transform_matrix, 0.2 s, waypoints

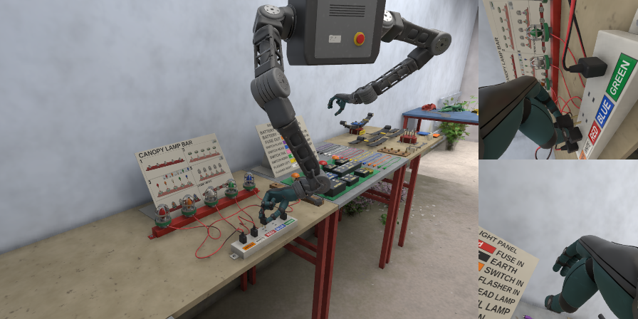R 318 -272 326, 57 10 -82, 80 15 58, 42, tips 15 18 124, 24 75 126, 6 75 125, -10 40 66. L -232 371 77, -34 75 -57, -91 -42 0, 9, tips 16 -30 124, 16 -64 125, 6 -45 63, -10 -43 56. Base. Camera -1034 711 588, 90 -28 -32, -31 -95 -2
right matrix: -0.179 0.804 0.567 0.318 0.984 0.149 0.100 -0.272 -0.004 0.576 -0.817 0.326; gripper: 0.042; thumb: 0.015 0.018 0.124; index: 0.024 0.075 0.126; middle: 0.006 0.075 0.125; ring: -0.010 0.040 0.066
left matrix: 0.240 -0.908 -0.343 -0.232 -0.514 -0.418 0.749 0.371 -0.823 -0.004 -0.567 0.077; gripper: 0.009; thumb: 0.016 -0.030 0.124; index: 0.016 -0.064 0.125; middle: 0.006 -0.045 0.063; ring: -0.010 -0.043 0.056
base: 0.000 0.000 0.000

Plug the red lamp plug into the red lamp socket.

left matrix: 0.216 -0.912 -0.348 -0.232 -0.511 -0.409 0.756 0.369 -0.832 0.014 -0.555 0.070; gripper: 0.000; thumb: 0.018 -0.048 0.118; index: 0.018 -0.046 0.119
